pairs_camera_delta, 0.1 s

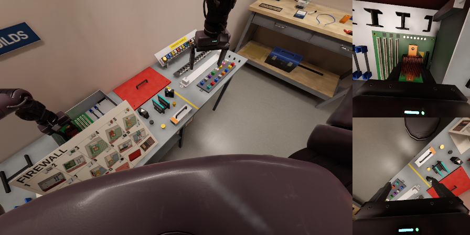R 123 -222 506, 0 49 87, -99 14 -8, 110. L -585 74 669, 0 49 87, -63 68 -38, 50. Base. Camera 673, 0 -49 -87

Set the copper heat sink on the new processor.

R: position x=+0 y=+0 z=+0 | L: position x=+0 y=+3 z=+6 rotation rx=+0.1 ry=+0.0 rz=+0.0 grip=-6 | base forward=+0 left=+0 turn_left=+0.0
